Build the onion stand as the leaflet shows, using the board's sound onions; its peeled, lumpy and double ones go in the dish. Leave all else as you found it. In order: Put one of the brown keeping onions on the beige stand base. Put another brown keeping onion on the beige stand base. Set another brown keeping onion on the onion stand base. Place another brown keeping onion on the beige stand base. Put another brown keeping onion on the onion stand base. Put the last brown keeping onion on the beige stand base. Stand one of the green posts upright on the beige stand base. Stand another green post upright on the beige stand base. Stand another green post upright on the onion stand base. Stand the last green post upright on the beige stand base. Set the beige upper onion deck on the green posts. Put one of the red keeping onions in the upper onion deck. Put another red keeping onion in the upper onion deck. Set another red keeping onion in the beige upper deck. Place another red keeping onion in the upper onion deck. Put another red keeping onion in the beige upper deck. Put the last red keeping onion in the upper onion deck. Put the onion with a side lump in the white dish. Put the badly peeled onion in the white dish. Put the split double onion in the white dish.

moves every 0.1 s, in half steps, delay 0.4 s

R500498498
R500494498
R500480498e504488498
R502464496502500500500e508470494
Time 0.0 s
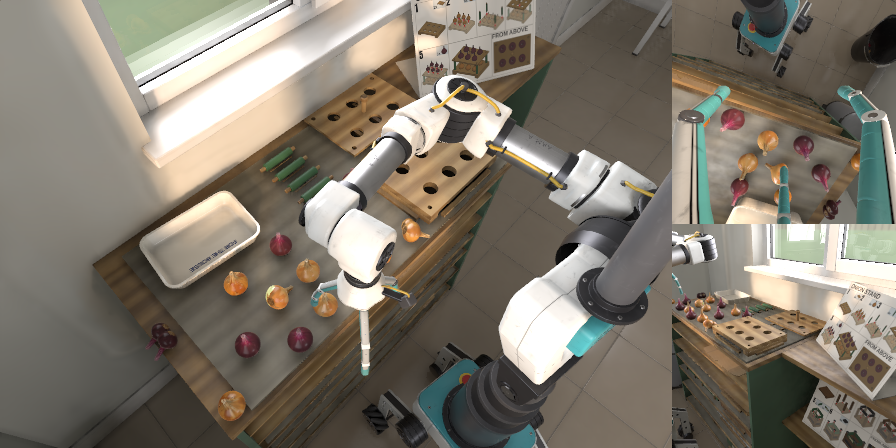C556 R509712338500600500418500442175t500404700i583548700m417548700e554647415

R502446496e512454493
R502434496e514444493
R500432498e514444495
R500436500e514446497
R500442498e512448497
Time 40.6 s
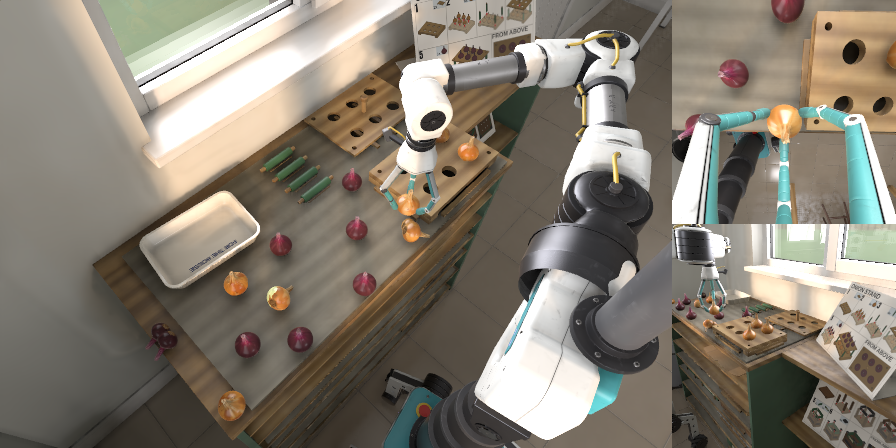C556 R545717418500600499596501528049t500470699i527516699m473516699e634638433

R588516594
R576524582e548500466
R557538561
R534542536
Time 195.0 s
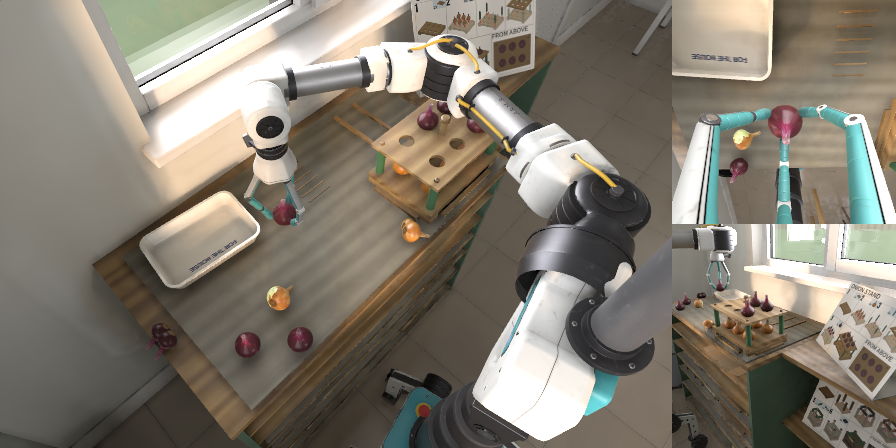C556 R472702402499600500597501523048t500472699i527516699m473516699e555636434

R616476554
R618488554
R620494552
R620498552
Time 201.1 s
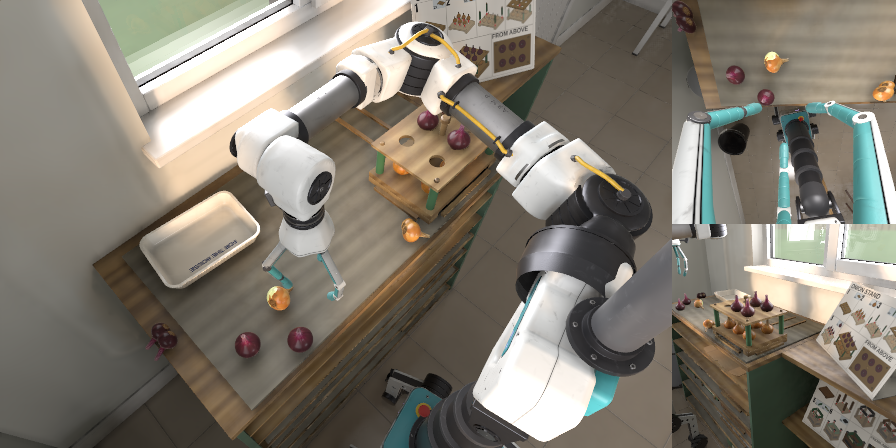C556 R485689345501600500597499523077t500455700i539522699m461523699e532625419

R493588488
R498562494
R500532496
hold
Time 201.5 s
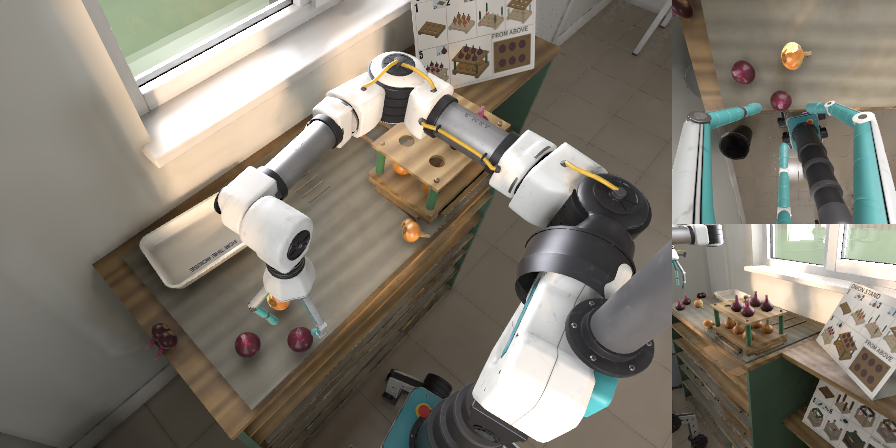C556 R479710338501600500597499523077t500455700i539522699m461523699e525636414

hold
hold
R500508498t500503500i498499500m502499500
R500518498t500505500i496498500m504498500
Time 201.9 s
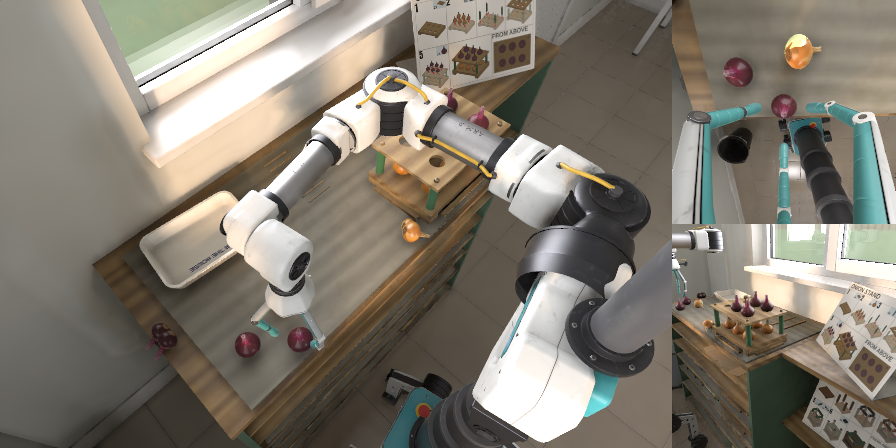C556 R479718337500600500597500523077t500455700i539522699m461523699e525641413

R498540500t500505500i496498500
R496558500t500502500m503498500
R496570500t500507499i491495499m509494499
R498570500t500502500i497499500m503498500
R498554498t500499500i501500500m499500500
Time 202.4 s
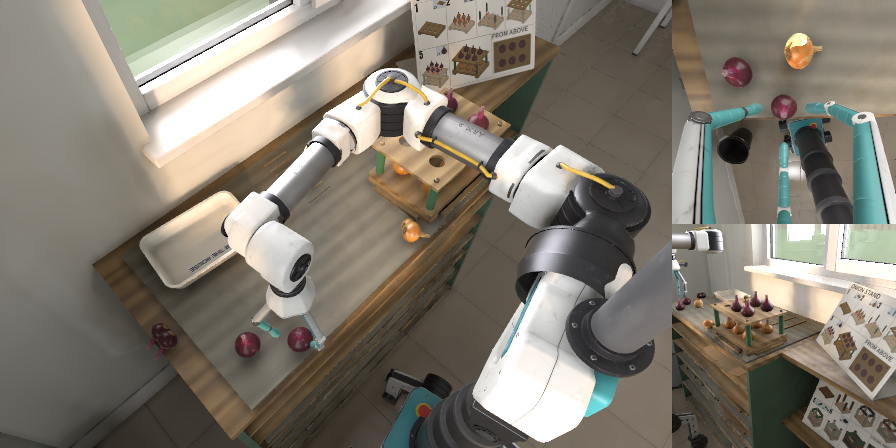C556 R479720337500600500597500523071t500458700i537521699m463521699e525643413

R500538498t500497501i504502501
R500518498
hold
hold
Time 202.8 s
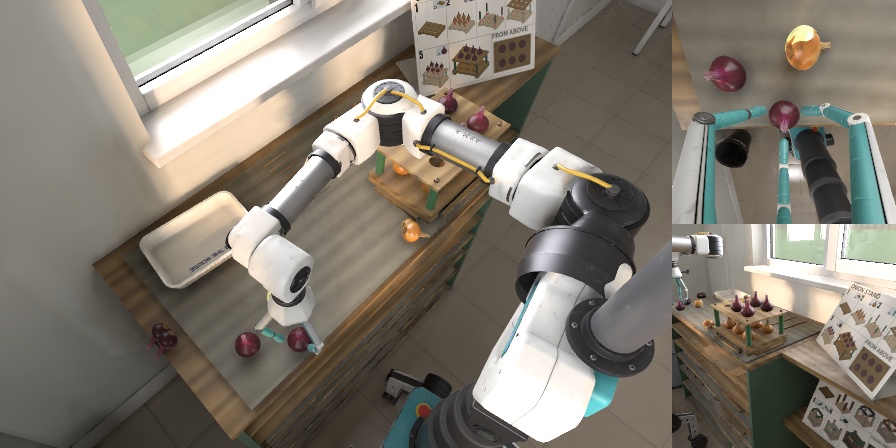C556 R478732338500600500597500523059t500463699i531518699m469517699e525649412

hold
hold
hold
hold
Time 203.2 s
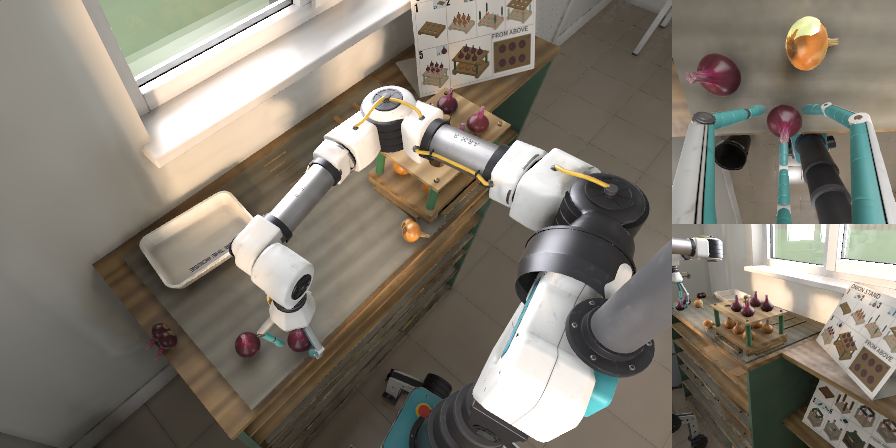C556 R478735338500600500597500523066t500461700i534520700m466519699e525650412

R502500498
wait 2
Rt500506499i495497499m505498500
Rt500512499i490494499m510495500
Rt500513500i489494500m510494500
Rt500511500i490495500m510494500
R500498498t500502499i496498499m505497499
Rt500508497i489493496m512493496
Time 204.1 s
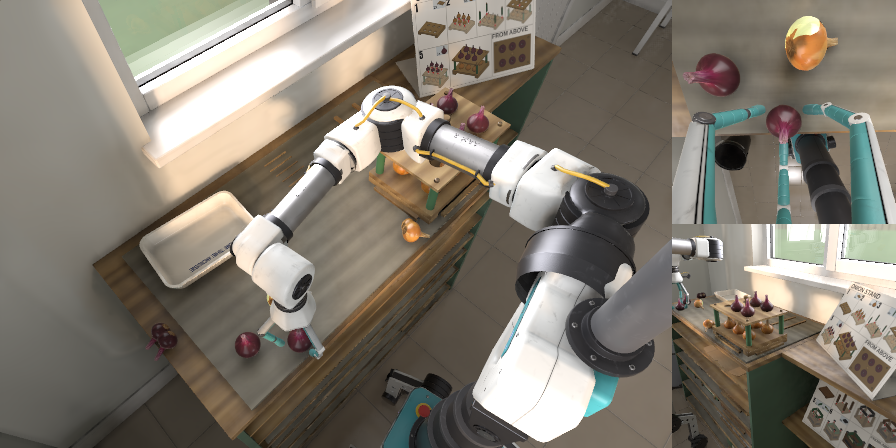C556 R478736338500600500597500523055t500467699i530517699m470517699e525651412

Rt500514495i482489493m520488493
Rt500515496i481489494
R500492496
R500478498
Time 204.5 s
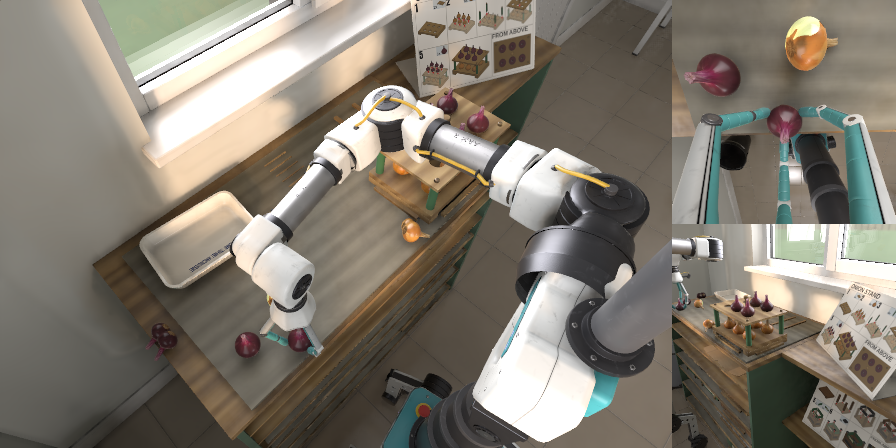C556 R478736338500600500597500523050t500469699i527516699m472516700e525650412

R502454500m520489494
R504428504
R510404510
R515386523
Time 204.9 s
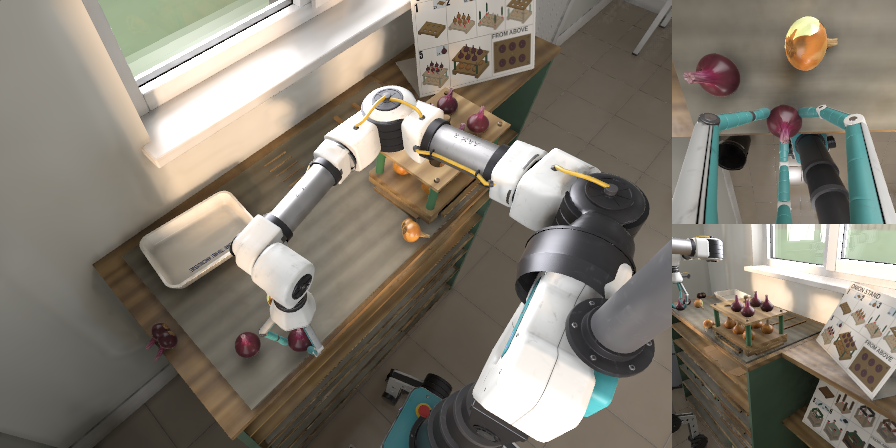C556 R478735338500600500597500523049t500470699i527516699m472516699e525650413

R524384539
R535390558e558436551
R546406576
R554424591
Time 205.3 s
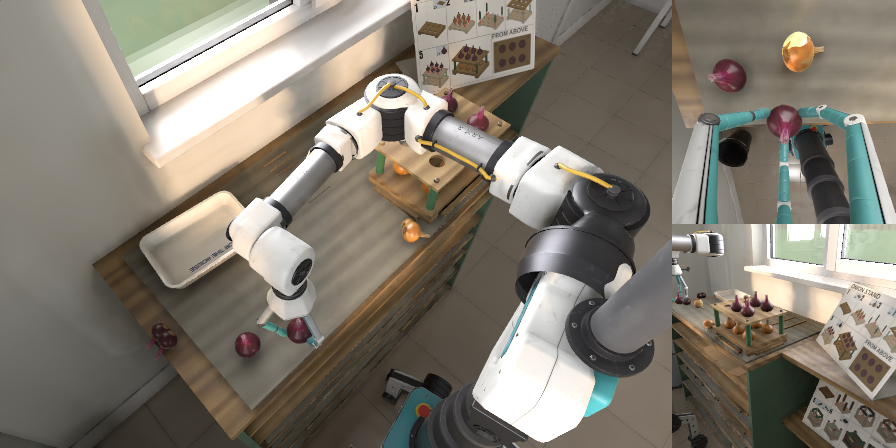C556 R479720340500600500597500523049t500470699i527516699m473516699e527642415

R559444599
R561460605
R565476609
R565486611
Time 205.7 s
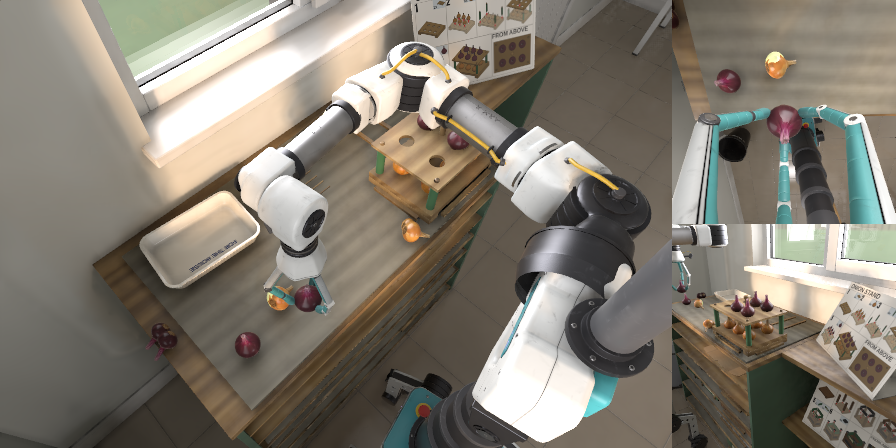C556 R486703353499600500597501523049t500470699i527515699m473516699e539633425

R565492611
R565494611e632500536
R565494611
R565492611
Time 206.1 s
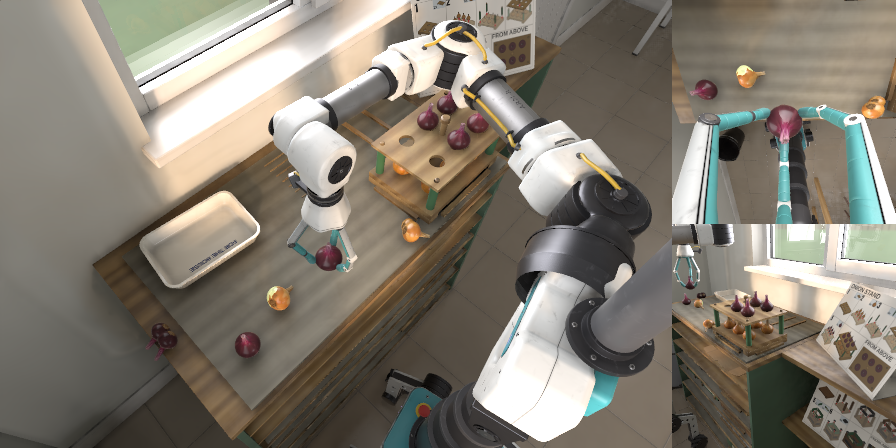C556 R499698375499600499597501523049t500470699i527515699m473516699e559632436

R567494611
R565494611
R565494611
R565494611
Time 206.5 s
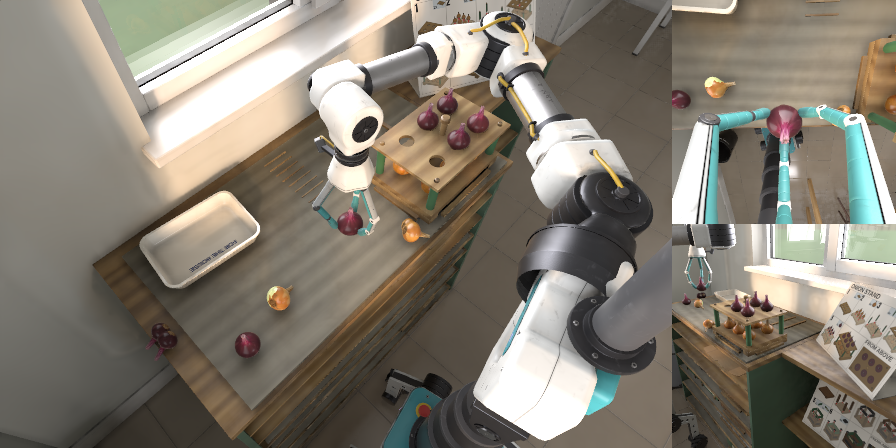C556 R508697392500600499597501523049t500470699i527515699m473516699e582632441

R565494613
R565494613
R567494611
R567494611
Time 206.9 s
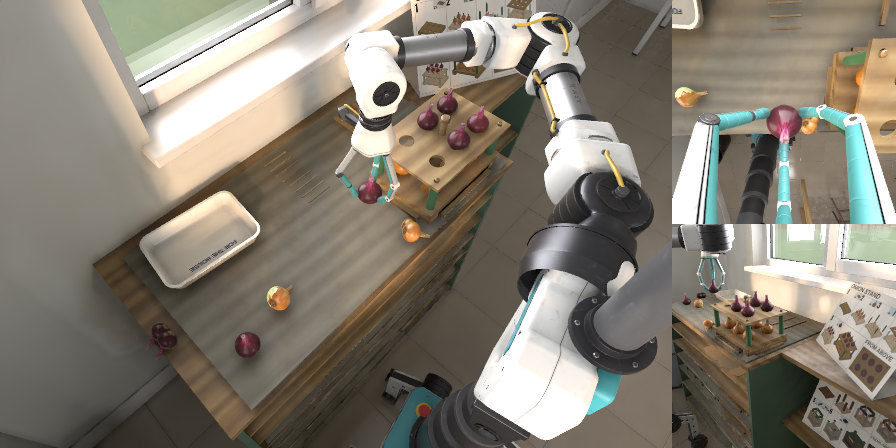C556 R520697412500600499597500523049t500470699i527515699m473516699e603634442

R565496611
R563498611
R557506599
R546514578
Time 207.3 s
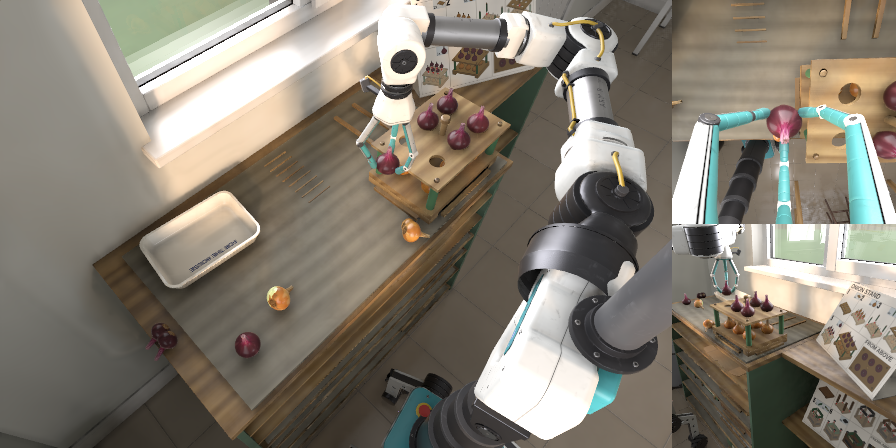C556 R532696435500600499597500523049t500470699i527515699m473516699e619635439

R532520550
R515522523
R506518506
hold
